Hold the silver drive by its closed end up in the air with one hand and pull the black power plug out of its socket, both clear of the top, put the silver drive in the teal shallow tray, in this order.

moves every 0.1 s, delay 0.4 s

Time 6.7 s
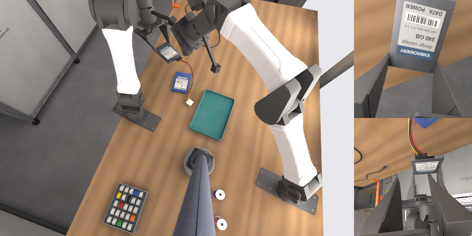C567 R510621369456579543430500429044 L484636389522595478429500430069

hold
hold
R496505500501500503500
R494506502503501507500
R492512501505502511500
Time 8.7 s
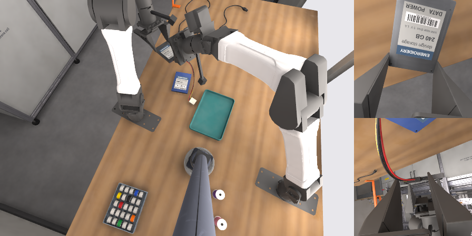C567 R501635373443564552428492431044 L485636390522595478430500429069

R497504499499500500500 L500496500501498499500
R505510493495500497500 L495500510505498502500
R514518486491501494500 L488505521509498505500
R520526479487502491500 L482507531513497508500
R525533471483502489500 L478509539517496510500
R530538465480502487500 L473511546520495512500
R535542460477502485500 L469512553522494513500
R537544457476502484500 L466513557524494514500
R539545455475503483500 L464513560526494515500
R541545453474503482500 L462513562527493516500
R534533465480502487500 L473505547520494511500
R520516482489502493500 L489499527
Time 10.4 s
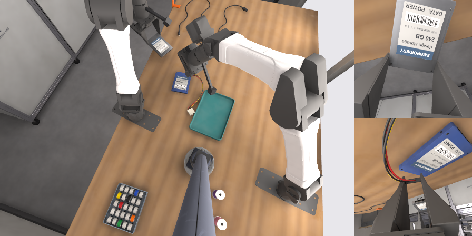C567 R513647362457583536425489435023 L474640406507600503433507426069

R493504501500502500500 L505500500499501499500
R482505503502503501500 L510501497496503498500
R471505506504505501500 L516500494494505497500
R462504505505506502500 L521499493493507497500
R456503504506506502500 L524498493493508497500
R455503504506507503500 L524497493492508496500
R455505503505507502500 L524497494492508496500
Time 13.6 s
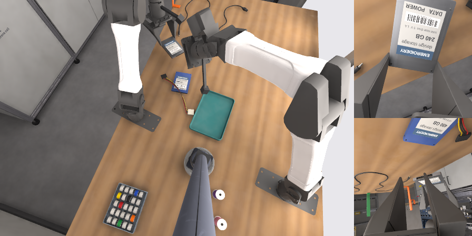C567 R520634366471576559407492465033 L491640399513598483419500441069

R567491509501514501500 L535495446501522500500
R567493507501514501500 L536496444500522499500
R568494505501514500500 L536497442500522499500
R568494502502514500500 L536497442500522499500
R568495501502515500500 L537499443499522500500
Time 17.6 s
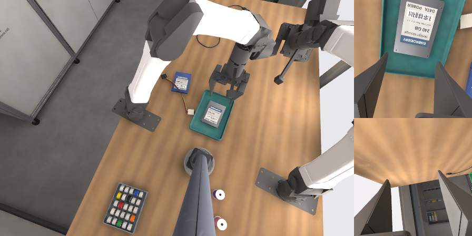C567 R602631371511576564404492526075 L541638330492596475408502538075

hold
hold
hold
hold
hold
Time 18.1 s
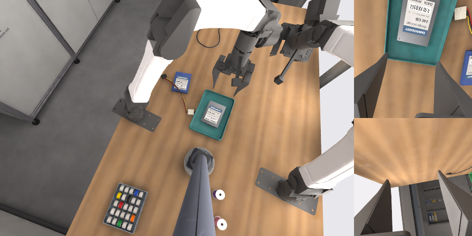C567 R602631371511576564404492526075 L542633332492596474408502538075

hold
hold
hold
hold
hold
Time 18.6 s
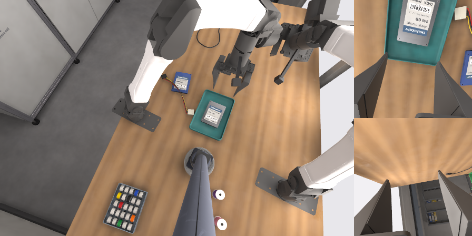C567 R602631371511576564404492526075 L542633332492596474408502538075

hold
hold
hold
hold
hold
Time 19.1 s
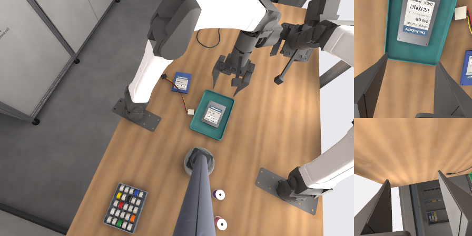C567 R602631371511576564404492526075 L542633332492596474408502538075

done
